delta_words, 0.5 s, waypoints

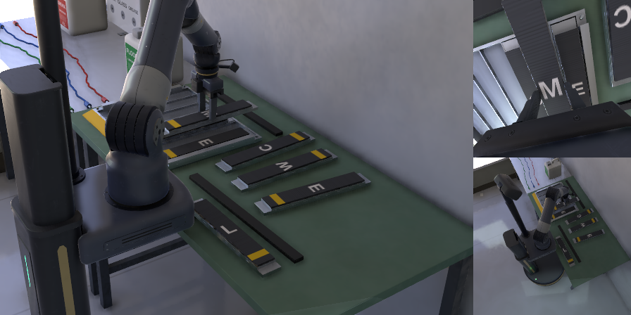R -74 936 1888, 0 100 0, 56 0 -83, 49. Base. Camera 1026, 1 50 87, 100 -2 0

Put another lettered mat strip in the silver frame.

R left 30 down 20 near 20 tipaway 0 close 10 B500500500
